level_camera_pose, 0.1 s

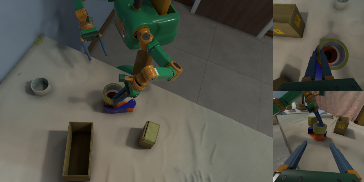R -55 887 692, 43 31 -85, -89 0 -45, 74. L 43 904 460, -53 84 -13, -22 2 97, 12. Camera 1014, 13 86 49, 99 -15 0
R486722423543531415411500455074 L511726365447584487478502597012

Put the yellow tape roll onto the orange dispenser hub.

L511727365447584486478502597000
